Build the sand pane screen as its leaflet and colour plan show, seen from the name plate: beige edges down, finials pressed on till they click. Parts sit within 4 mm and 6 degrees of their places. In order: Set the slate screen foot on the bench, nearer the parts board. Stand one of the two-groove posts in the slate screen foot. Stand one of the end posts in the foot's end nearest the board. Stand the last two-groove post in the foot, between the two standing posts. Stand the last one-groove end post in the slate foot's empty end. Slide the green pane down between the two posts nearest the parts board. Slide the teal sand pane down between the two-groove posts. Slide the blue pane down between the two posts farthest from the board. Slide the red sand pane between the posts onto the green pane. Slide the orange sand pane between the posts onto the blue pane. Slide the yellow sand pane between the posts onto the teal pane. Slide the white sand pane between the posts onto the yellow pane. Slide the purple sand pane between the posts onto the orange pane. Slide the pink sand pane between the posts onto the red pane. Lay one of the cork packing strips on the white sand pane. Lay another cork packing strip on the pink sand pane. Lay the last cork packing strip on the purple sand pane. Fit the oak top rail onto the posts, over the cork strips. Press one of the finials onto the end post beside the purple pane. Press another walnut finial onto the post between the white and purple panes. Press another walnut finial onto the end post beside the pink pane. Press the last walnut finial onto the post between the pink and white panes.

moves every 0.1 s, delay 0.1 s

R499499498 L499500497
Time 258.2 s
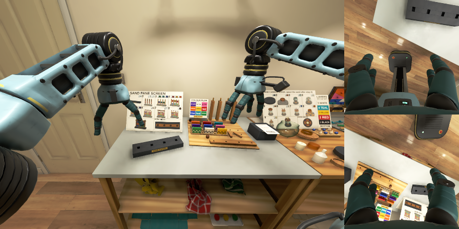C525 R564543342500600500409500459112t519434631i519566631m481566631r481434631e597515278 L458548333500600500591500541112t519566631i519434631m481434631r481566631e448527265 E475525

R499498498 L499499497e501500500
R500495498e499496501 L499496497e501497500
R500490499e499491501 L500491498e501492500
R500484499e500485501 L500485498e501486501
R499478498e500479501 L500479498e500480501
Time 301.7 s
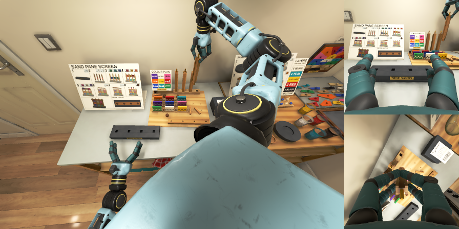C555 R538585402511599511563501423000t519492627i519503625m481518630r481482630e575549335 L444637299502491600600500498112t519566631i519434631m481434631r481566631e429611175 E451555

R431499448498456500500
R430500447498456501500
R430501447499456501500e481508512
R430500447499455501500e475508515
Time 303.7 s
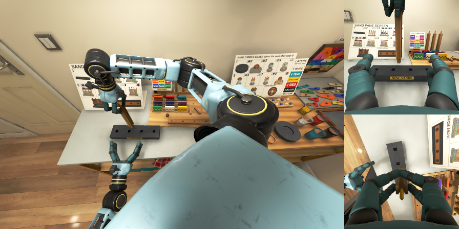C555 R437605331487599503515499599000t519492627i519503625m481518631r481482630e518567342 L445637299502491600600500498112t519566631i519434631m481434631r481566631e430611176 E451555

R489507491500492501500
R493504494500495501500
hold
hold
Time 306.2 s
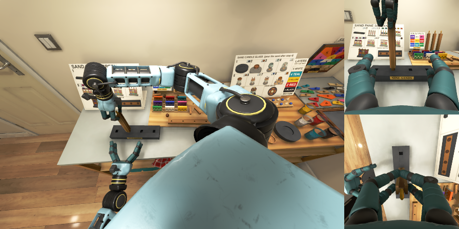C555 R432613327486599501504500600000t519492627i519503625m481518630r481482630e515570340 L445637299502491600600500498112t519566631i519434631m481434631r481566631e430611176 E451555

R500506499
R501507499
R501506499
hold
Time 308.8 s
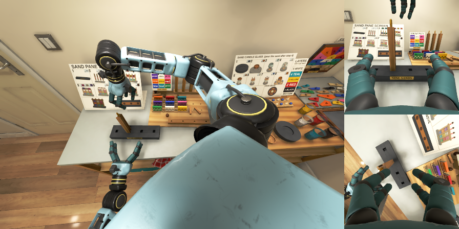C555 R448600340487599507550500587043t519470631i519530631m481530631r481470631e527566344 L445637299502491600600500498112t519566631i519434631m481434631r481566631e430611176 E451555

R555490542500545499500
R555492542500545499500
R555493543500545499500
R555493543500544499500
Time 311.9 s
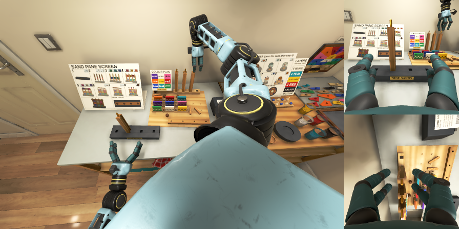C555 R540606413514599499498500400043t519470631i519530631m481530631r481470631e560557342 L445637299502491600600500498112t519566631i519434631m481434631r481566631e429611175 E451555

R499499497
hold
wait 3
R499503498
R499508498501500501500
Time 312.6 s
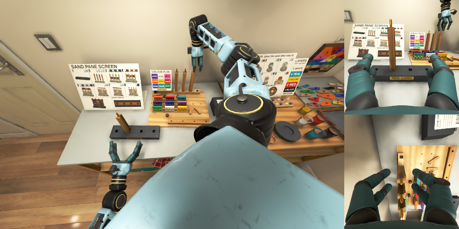C555 R540606413514599499498500400043t519470631i519530631m481530631r481470631e560557342 L445637299502491600600500498112t519566631i519434631m481434631r481566631e429611175 E451555

R499514498
R501519498
R503521498
R503521498
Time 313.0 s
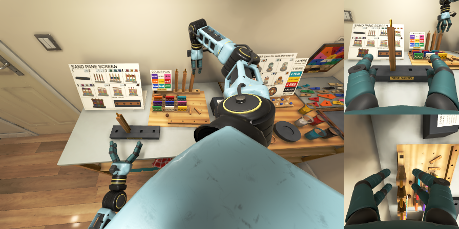C555 R540611413514599500498500400043t519470631i519530631m481530631r481470631e561558342 L445637299502491600600500498112t519566631i519434631m481434631r481566631e429611175 E451555

R503516499
R502511499
R501506499500500500500
hold
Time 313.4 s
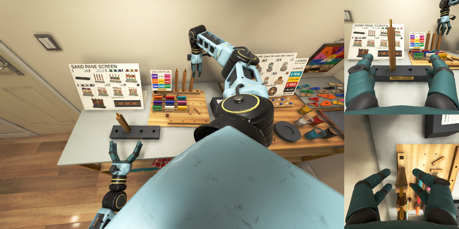C555 R541616413514599500498500400043t519470631i519530631m481530631r481470631e561560341 L445637299502491600600500498112t519566631i519434631m481434631r481566631e429611175 E451555

R500500498
hold
hold
Rt500512500i500489500m500488500r500512500
Rm500487500
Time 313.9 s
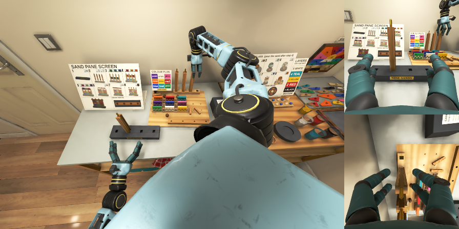C555 R541617413514599500498500400043t519470631i519529631m481530631r481470631e561560341 L445637299502491600600500498112t519566631i519434631m481434631r481566631e429611175 E451555

Rt500512500i500488500m500487500r500512500
Rt500503499i500496499m500495499r500504499
Rt500507497i500488496m500487495r500513495
Rt500513494i500480491m500478490r500523490
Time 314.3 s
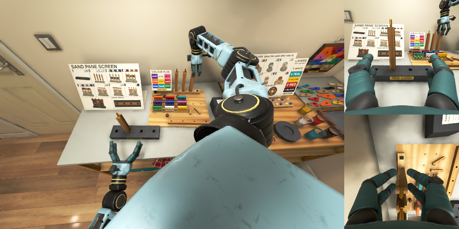C555 R541617413514599500498500400019t519483631i519518630m481519632r481480631e561560341 L445637299502491600600500498112t519566631i519434631m481434631r481566631e429611175 E451555

Rt500516493i500475488m500472486r500528486
Ri500483491
Rt500506498i500490495
Rt500506497r500527487
hold
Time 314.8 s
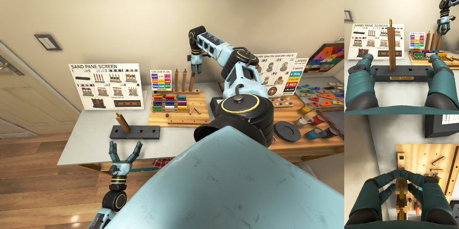C555 R541617413514599500498500400000t519492627i519504625m481518631r481482630e561560341 L445637299502491600600500498112t519566631i519434631m481434631r481566631e429611175 E451555

Rt500506497i500491495
Rm500474487r500526487
Rt500505498r500526488
hold
hold
Ri500492496
Rm500475488
Rr500525488
hold
Rr500525489
Rt500505498
hold
Ri500493496
hold
Rt500504498m500476489r500524489
hold
hold
hold
Rt500505498
Rr500525489
Rm500475488
hold
Rm500476489r500524489
Rt500504498
Ri500493497
hold
hold
Ri500493496
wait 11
R500495498
R501488498
R500478498
R500468497500499500500
R496463494500494500500
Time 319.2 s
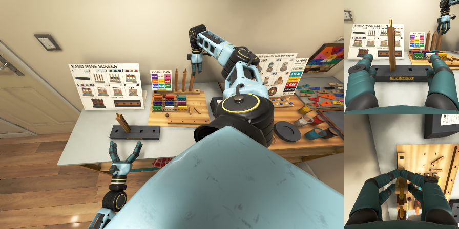C555 R541614413514599500498500400000t519492627i519504625m481518631r481482630e561559341 L445637299502491600600500498112t519566631i519434631m481434631r481566631e429611175 E451555

R489463488500486500500
R480467481500477500500
R473472474500468500500
R467478469500462500500
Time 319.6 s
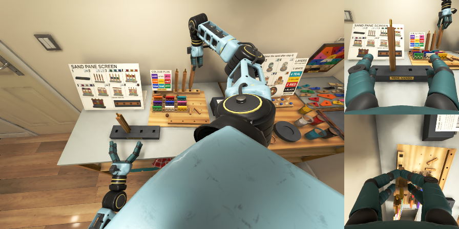C555 R538603411514599502510500401000t519492627i519504625m481518631r481482630e563556341 L445637299502491600600500498112t519566631i519434631m481434631r481566631e429611175 E451555

R463483466500458500500
R461489464499457500500
R459493462499456500500
R458498461499456500500
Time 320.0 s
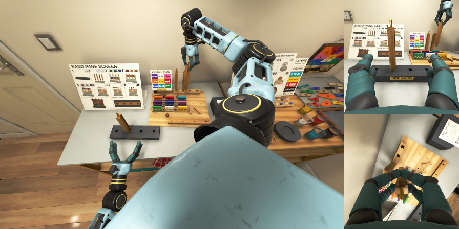C555 R527597402512599508550501414000t519492627i519504625m481518631r481482630e568554339 L445637299502491600600500498112t519566631i519434631m481434631r481566631e429611175 E451555

R457501461499456501500
R457503461499456501500
R457504460499456501500
R458504459499456500500
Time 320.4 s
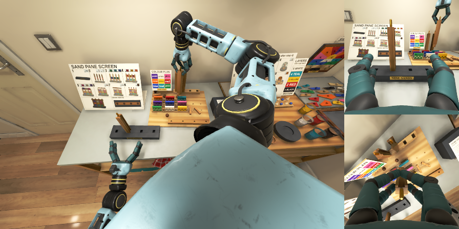C555 R514597390508599513584500446000t519492627i519504625m481518631r481482630e570553338 L445637299502491600600500498112t519566631i519434631m481434631r481566631e429611175 E451555

R459505458499456500500
R461505456499456500500
R464505454499456501500
R466505453499456501500
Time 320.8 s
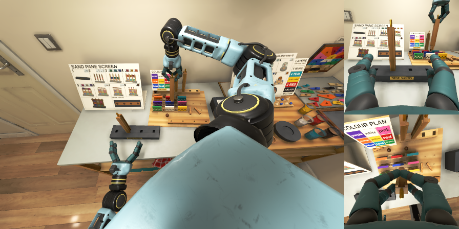C555 R501599378502599514600500491000t519492627i519504625m481518631r481482630e569555338 L445637299502491600600500498112t519566631i519434631m481434631r481566631e430611175 E451555

R468504451499456501500
R470505450500456501500e493503503
R471505449500456500500e491505504
R471505449500456500500e486505506
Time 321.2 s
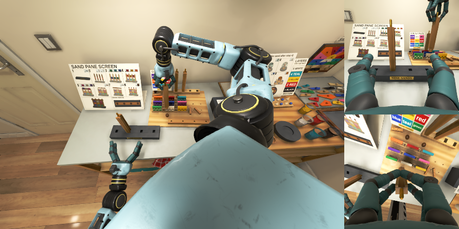C555 R490600364495599513593500538000t519492627i519504625m481518631r481482630e567556339 L445637299502491600600500498112t519566631i519434631m481434631r481566631e430611176 E451555

R472505449499456500500e485509506
R472506449499456500500e480510507
R473507450499456500500e478514506
R474509451499458500500e475515506
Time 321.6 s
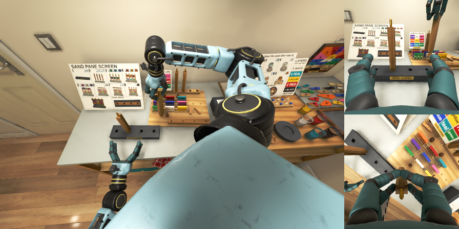C555 R481602348489599510565499576000t519492627i519504625m481518631r481482630e562558341 L445637299502491600600500498112t519566631i519434631m481434631r481566631e430611176 E451555

R475511454499460500500e475514506
R478512460500465501500e477514504
R482511468500471501500e480512503
R487509476500478501500
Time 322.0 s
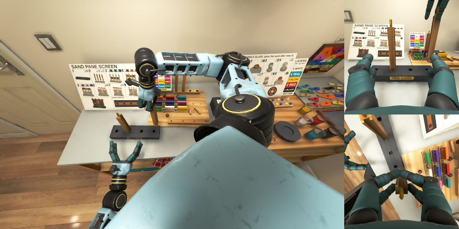C555 R473606334487599504525500597000t519492627i519504625m481518631r481482630e555563343 L445637299502491600600500498112t519566631i519434631m481434631r481566631e430611176 E451555

R492506483499485500500
R495503488499490500500
R497502492500494500500
R498501495500496500500
